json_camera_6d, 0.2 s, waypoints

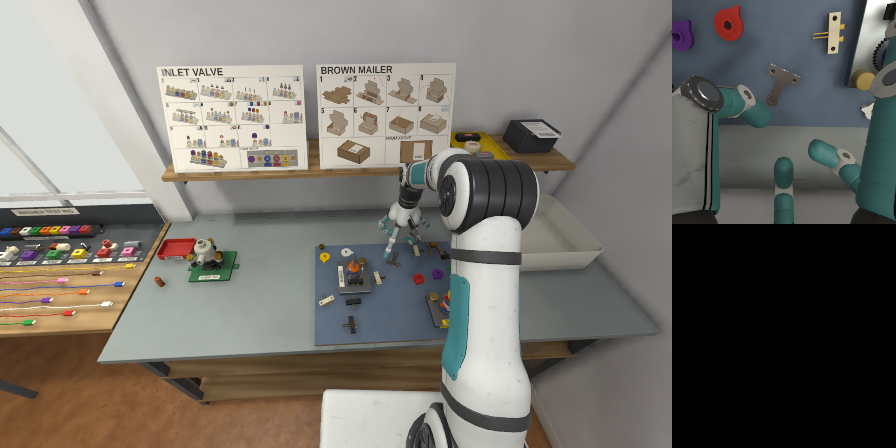R 222 41 936, -1 71 71, -65 -54 54, 44, tips 0 -30 133, 111 -36 131, 18 24 133, -18 24 133, -110 -35 132. Base. Camera 857, 0 -71 -71
{"arm": {"position": [0.222, 0.041, 0.936], "rotation": [-0.763, 0.454, -0.461, -0.647, -0.541, 0.537], "gripper": 0.044, "thumb": [0.000, -0.030, 0.133], "index": [0.111, -0.036, 0.131], "middle": [0.018, 0.024, 0.133], "ring": [-0.018, 0.024, 0.133], "little": [-0.110, -0.035, 0.132]}, "base": [0.000, 0.000, 0.000]}

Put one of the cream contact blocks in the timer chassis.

{"arm": {"position": [0.249, 0.036, 0.946], "rotation": [-0.952, 0.217, -0.217, -0.307, -0.672, 0.674], "gripper": 0.044, "thumb": [0.000, -0.030, 0.133], "index": [0.113, -0.037, 0.129], "middle": [0.018, 0.024, 0.133], "ring": [-0.018, 0.024, 0.132], "little": [-0.113, -0.037, 0.129]}, "base": [0.000, 0.000, 0.000]}
